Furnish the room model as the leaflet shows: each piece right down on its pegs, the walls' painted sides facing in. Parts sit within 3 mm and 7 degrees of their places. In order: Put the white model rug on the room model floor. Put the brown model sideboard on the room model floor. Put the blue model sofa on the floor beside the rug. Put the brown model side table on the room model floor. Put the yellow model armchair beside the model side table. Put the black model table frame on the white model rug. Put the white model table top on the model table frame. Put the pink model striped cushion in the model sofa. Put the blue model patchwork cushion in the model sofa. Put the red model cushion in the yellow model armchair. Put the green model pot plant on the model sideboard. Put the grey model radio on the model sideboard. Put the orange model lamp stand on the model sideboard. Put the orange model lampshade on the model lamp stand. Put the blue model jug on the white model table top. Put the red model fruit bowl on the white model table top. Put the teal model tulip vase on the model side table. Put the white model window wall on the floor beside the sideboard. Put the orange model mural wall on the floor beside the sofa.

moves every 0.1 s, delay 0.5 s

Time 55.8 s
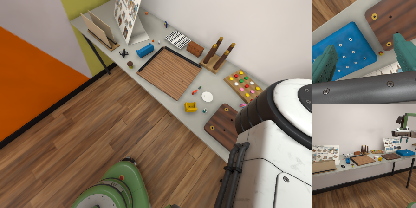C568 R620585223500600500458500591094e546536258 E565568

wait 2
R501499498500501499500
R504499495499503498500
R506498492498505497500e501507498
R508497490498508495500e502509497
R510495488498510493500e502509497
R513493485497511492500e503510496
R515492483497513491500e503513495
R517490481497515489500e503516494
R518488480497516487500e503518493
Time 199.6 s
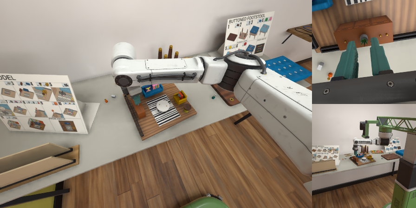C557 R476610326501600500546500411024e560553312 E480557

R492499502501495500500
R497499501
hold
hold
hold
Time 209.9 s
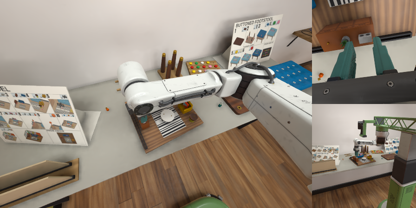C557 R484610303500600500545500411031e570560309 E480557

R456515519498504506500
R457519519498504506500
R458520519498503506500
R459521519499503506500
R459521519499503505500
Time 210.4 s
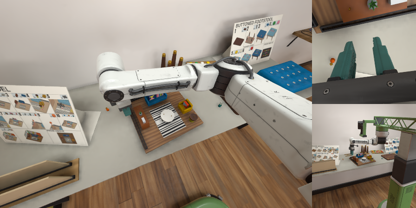C557 R464610312495600497542500409031e554557311 E480557

R462521518499503504500
R466518515500502504500e464497489
R476513511
R485507507
R493504504
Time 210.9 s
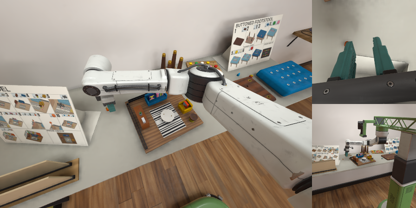C557 R441620322485599494536500407031e536560307 E480557

R496502502
hold
hold
hold
hold
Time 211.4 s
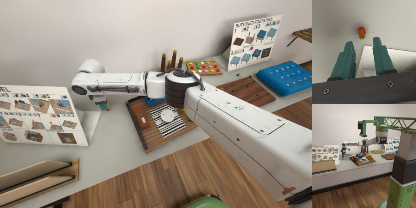C557 R428627327482598493534500406031e519560302 E480557

hold
R501505499
R501512499499500500500
R501518499
R501520500
R501517500
R500511500
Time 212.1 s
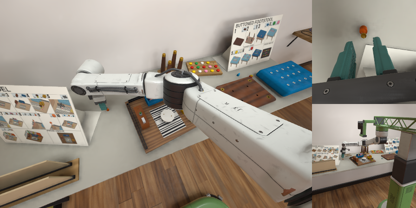C557 R427628328481598494534501406031e518560301 E480557

R500505500
hold
hold
R500499500500500500478
hold
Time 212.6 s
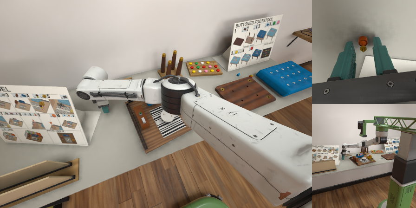C557 R427636328481598493534499406031e516563298 E480557

hold
hold
hold
hold
hold
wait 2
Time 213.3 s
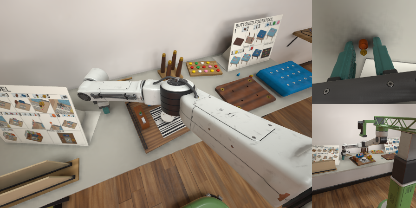C557 R427638328481598493534500406030e516564298 E480557

hold
R502494499500500500490
R506487498500501500500
R517480496500502500500
R529478494500503500500e541499518
R538476492500503500500
R541473490499503500500
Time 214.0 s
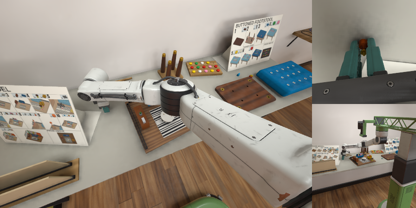C557 R427638328482598493534500406014e516564298 E480557

R542473490499503500500
R542474491499504500500
R544478491499504499500
R545481492499504499500e545499502
R544487493499503499500
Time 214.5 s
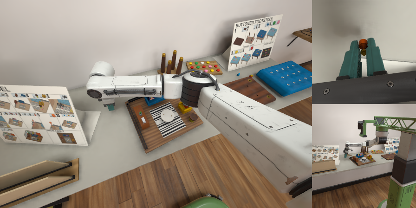C557 R441626325481598495530501405014e532564305 E480557

R540492495499503500500
R530497496
R518499498500501499500
R509500499
R504500500
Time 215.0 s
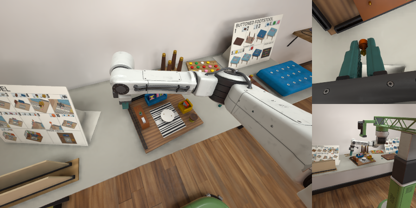C557 R464614320480598495523500403014e557565308 E480557

hold
R501500500
hold
R500500500
hold
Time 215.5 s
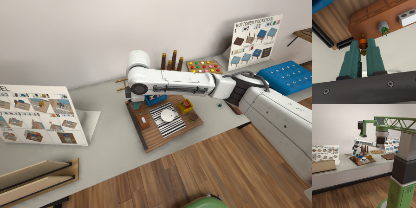C557 R475613319481598496520500402014e570566306 E480557

hold
R500502500
R500505500
R500507500
R501507500
R501507500
R500506500
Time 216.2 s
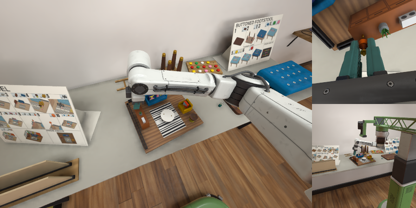C557 R475613319481598496521500402014e570566306 E480557

R499505500
R500503499
R500502499
hold
hold
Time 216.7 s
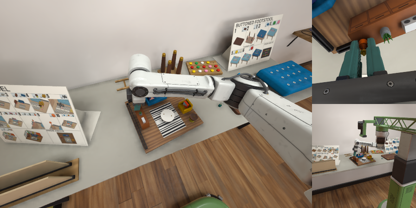C557 R476616319481598496521500402014e571568305 E480557

R500501500500500501510
hold
R500501500500500500500
hold
hold
hold
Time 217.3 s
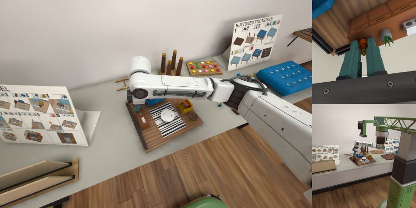C557 R475618319481598496521500402014e570569304 E480557

R500497500
R500493500
R500487500
R500482500e501489505
R500482500e501488505
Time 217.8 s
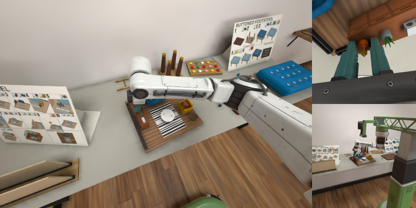C557 R475618319480598495521500402024e571569304 E480557

R500486500
R500492499
hold
hold
hold
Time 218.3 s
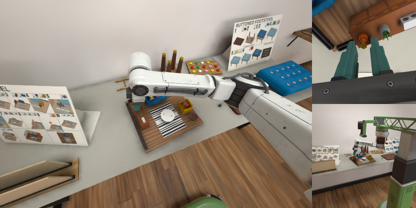C557 R475613319480598496521500402024e571567305 E480557

Re501493503
Re504481508
Re505471511
Re504468511
Re501467510
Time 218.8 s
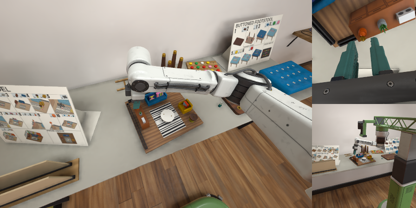C557 R475610319480598496521500402024e571565306 E480557

Re500467509
Re500474506
hold
hold
hold
